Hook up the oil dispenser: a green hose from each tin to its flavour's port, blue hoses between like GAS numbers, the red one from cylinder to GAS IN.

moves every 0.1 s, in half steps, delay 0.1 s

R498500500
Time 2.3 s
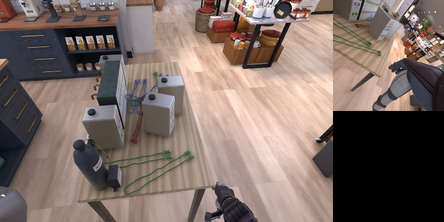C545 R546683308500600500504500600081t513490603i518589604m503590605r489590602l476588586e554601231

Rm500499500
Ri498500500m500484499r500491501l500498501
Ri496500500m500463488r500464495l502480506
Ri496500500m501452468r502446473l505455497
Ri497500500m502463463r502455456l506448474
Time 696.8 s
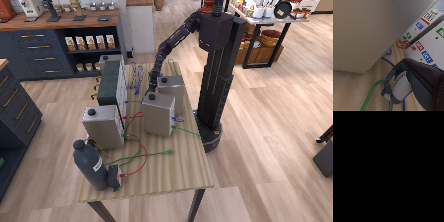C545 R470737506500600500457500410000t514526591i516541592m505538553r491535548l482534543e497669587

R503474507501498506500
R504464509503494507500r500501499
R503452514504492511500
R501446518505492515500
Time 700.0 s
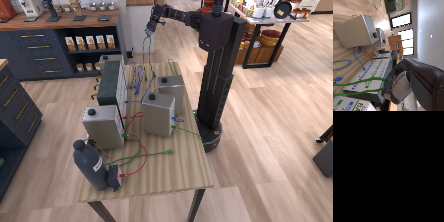C545 R465635564442580485511490401000t514526591i516541592m505538553r491536547l482535543e496622655

R497452515499494504500
R496458513
R498468509500496502500e505490505
R501478504e505490505
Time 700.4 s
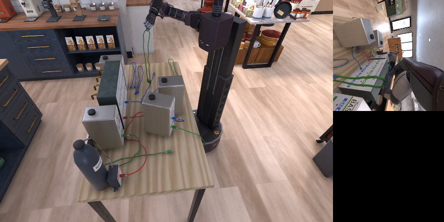C545 R464625568441579482515489402000t514526591i516541592m505538553r491536547l482535543e497620656

hold
R502496500
hold
hold
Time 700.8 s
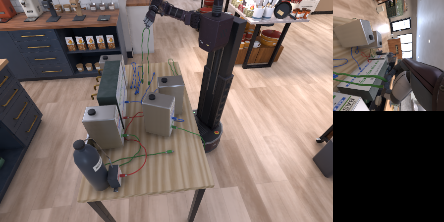C545 R464622569441578482517490402000t514526591i516541592m505538553r491536547l482535543e498618657

hold
hold
hold
R503500495
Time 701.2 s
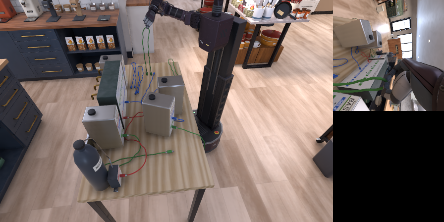C545 R464622569441578482517490402000t514526591i516541592m505538553r491536547l482535543e498618657

hold
hold
hold
hold
